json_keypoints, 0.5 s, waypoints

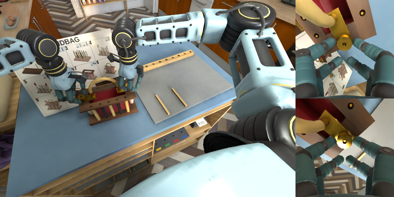R 463 -169 146, 0 1 -100, 52 -85 -1, 27, tips 18 -22 130, 19 22 131, -19 9 127, -19 -9 127. L 528 43 146, 0 0 -100, -79 61 0, 29, tips 18 22 131, 19 -23 131, -19 -11 127, -19 12 127. Base. Head -31 54. Camera 118 -38 559, 51 -30 -81, -51 -86 0
{"right": {"points": [463.3, -169.2, 266.3, 450.5, -148.4, 146.4, 475.3, -188.9, 146.1], "thumb": [18.2, -21.8, 130.0], "index": [18.6, 21.9, 130.9], "middle": [-18.6, 9.4, 126.5], "ring": [-18.6, -9.4, 126.7]}, "left": {"points": [528.2, 43.5, 266.1, 508.8, 58.2, 146.1, 547.5, 28.4, 146.1], "thumb": [18.1, 21.6, 130.9], "index": [18.6, -23.4, 130.8], "middle": [-18.6, -11.2, 127.4], "ring": [-18.6, 11.9, 127.3]}, "base": [0.0, 0.0, 0.000], "head": [-0.535, 0.939]}

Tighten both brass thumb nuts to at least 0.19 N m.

{"right": {"points": [479.8, -177.9, 266.8, 453.6, -176.9, 147.0, 503.9, -178.4, 146.5], "thumb": [18.2, -23.3, 131.0], "index": [18.6, 22.9, 130.9], "middle": [-18.6, 21.3, 130.1], "ring": [-18.6, -22.6, 130.8]}, "left": {"points": [506.5, 45.1, 266.9, 484.9, 31.8, 146.9, 528.5, 58.3, 147.0], "thumb": [18.9, 23.9, 130.9], "middle": [-18.6, -22.2, 130.4], "ring": [-18.6, 23.5, 130.9]}, "base": [0.2, 0.2, 0.000]}
